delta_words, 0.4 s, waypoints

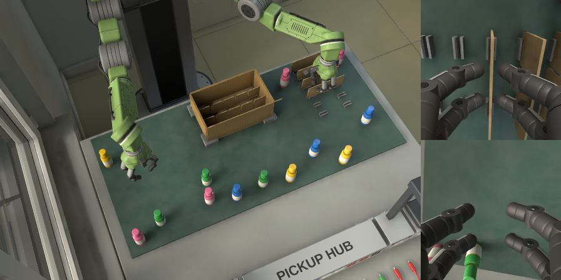R -298 1490 685, 0 100 0, 79 0 62, 31, tips 19 -23 146, 18 23 147, -18 23 146, -18 -24 147. L 351 1568 1060, 0 100 0, -39 0 92, 13, tips 18 15 147, 18 -15 146, -18 -14 146, -18 14 146. Base. Camera 1647, -4 88 47, 100 4 0

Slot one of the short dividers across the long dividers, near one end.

R right 0 open 1t500500500i500500499m500500500r500500499 L down 11 tipaway 0t500499500i500500500m500500500r500501500 B500500500
